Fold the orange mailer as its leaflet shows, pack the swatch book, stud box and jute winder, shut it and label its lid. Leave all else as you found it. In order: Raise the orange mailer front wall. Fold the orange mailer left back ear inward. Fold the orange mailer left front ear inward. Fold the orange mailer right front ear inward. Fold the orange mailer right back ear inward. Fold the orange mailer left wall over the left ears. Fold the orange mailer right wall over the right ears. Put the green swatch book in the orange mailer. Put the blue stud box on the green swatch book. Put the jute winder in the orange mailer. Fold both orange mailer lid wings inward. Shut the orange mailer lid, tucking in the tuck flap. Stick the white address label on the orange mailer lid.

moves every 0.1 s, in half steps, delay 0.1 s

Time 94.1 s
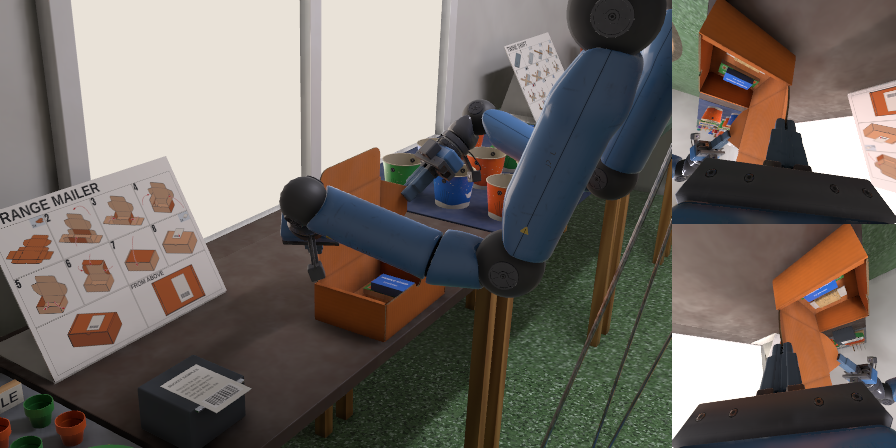C522 R538647646427565478529500404002e637623598 L495647583494565576400501492001e574623505

R501506464498570496500 L535504513497430499500
R497506466498566496500 L531504514497434499500
R494508468499564498500 L528506518497438499500
R493508470499560498500 L525506519497440499500
R489508472499558498500 L521506521497442499500
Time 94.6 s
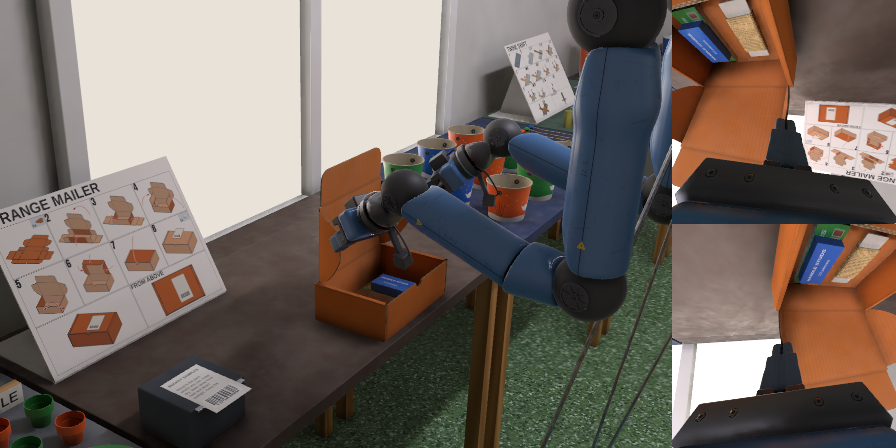C522 R538647637429564528464500407002e651624586 L504647586448564556427500432001e588624496

R486508475499560498500 L518506525499442498500
R497514479505546511500 L519512513507456510500
R516524482515520528500 L526522494518482525500
R531530481522504534500 L530530479522496534500
R532532483522502534500 L529530477521500535500
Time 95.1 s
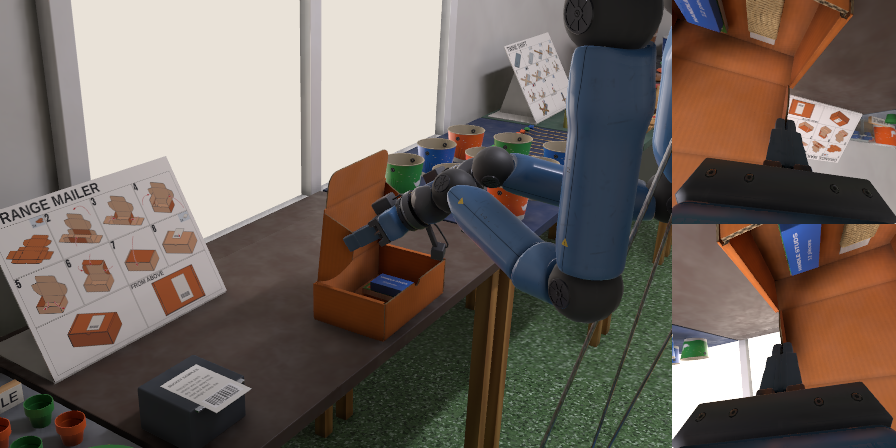C522 R538650630435550557433497426002e658623587 L509650588423550540456503410001e589623490

R526530485522502534500 L525530482520500533500
R520530491523498529500 L517530485519502531500
R517530494522496527500 L511530486516504530500
R516528497523494525500 L509530487514506531500
R518526496524492524500 L510528484513508532500
